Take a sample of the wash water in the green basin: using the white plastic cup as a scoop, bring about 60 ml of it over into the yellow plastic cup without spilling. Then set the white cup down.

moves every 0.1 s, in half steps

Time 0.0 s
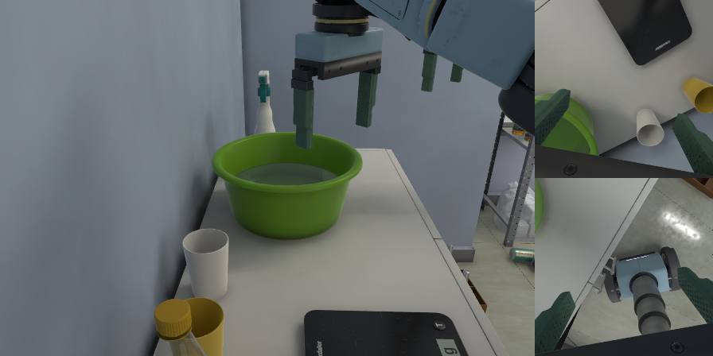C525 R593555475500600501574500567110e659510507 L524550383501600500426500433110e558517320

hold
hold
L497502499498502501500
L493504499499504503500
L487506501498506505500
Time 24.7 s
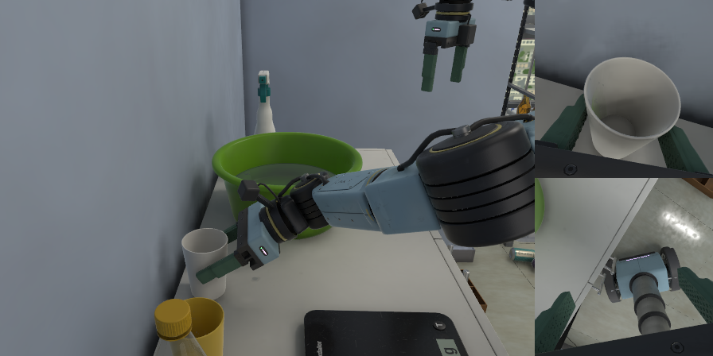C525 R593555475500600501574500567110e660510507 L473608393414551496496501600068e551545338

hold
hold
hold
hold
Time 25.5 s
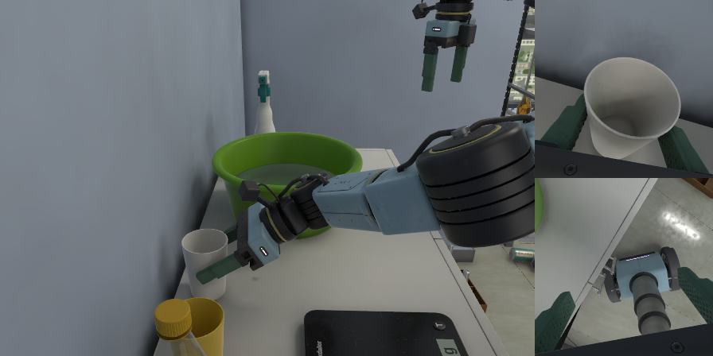C525 R593555475500600501574500567110e660510507 L473608393414550496496501600068e551546338

hold
hold
hold
hold
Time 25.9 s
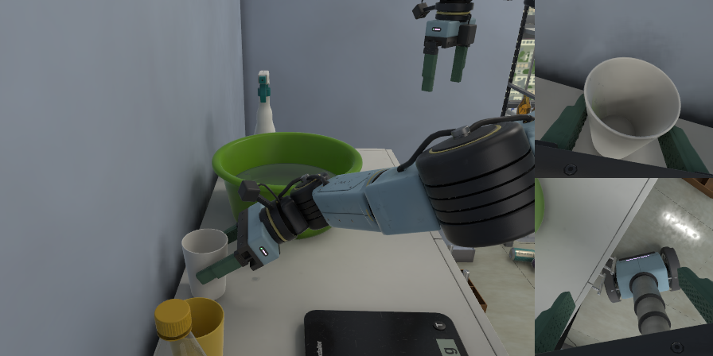C525 R593555475500600501574500567110e660510507 L473608393414550496496501600068e551546338

L500504500500500500530
hold
hold
L500500500
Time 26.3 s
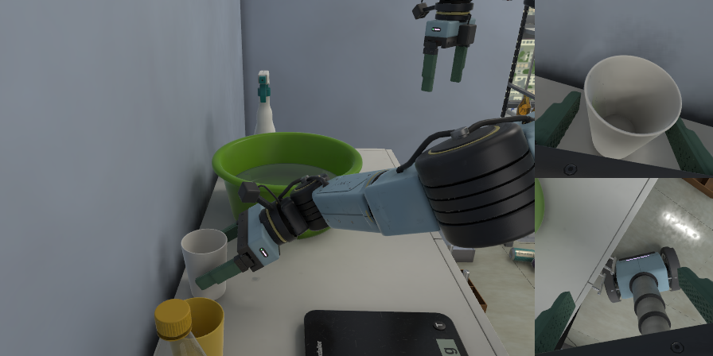C525 R593555475500600501574500567110e659510507 L473609393414551496496501600096e551546338

hold
hold
L500500500
hold
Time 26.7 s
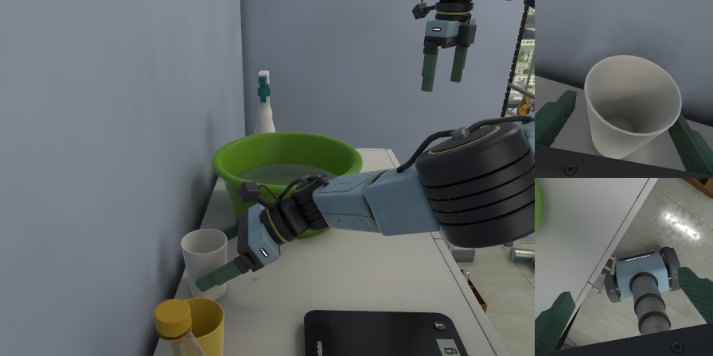C525 R593555475500600501574500567110e659510507 L473609393414550496496501600098e551546338

L503494501
L503484501
L504468500
L512450500
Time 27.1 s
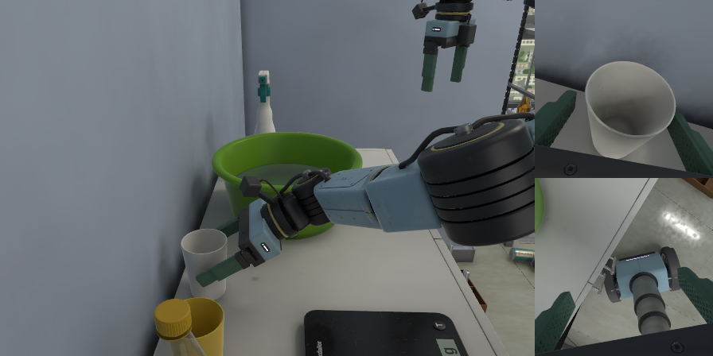C525 R593555475500600501574500567110e659510507 L474606393414551496496501600098e551544336

L518430499
L525418500
L530418501
L533428502
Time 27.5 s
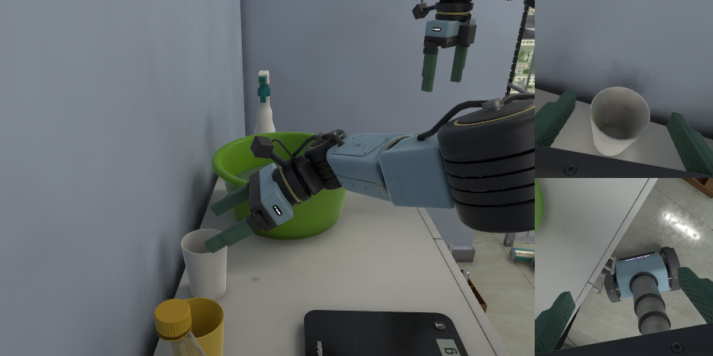C525 R593555475500600501574500567110e659510507 L480589393414551496496501600098e552537330

L530444500
L521462500
L512478500
hold
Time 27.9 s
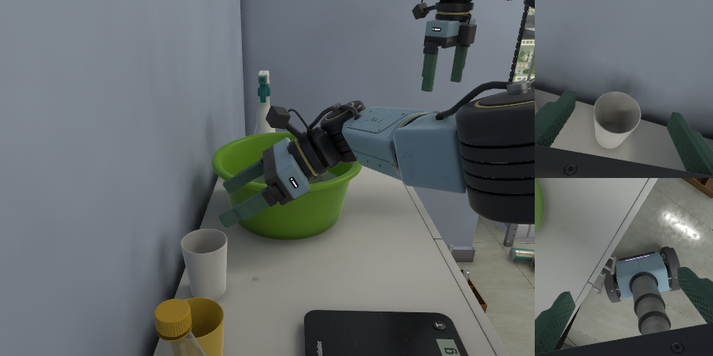C525 R593555475500600501574500567110e659510507 L484580394414551496496501600098e553533328

hold
hold
hold
hold
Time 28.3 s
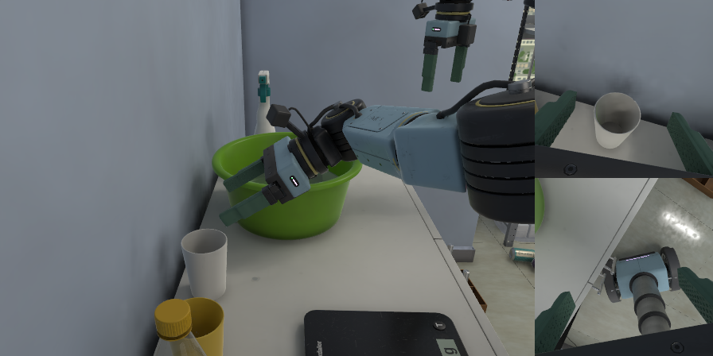C525 R593555475500600501574500567110e659510507 L484580394414551496496501600098e553533327

hold
hold
hold
hold
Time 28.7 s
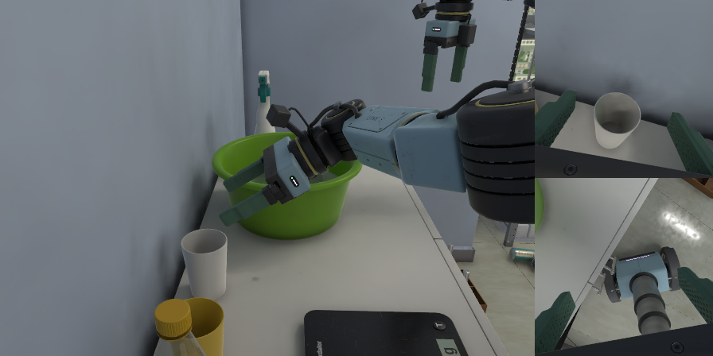C525 R593555475500600501574500567110e659510507 L484580394414551496496501600098e553533327

hold
hold
hold
hold
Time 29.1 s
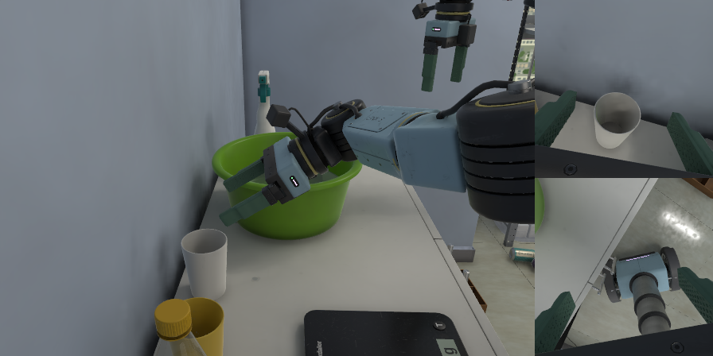C525 R593555475500600501574500567110e659510507 L484580394414551496496501600098e553533327

hold
hold
hold
hold
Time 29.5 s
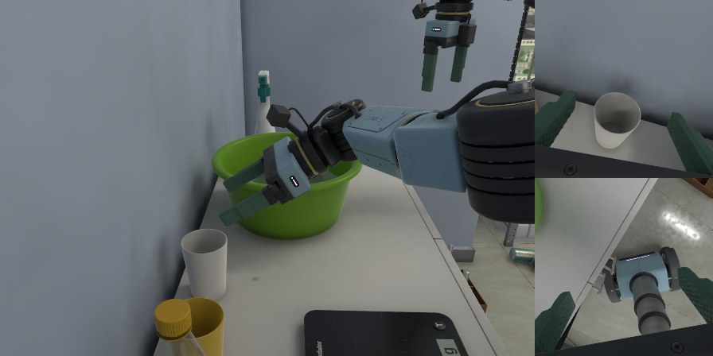C525 R593555475500600501574500567110e660510507 L484580394414551496496501600098e553533327

done
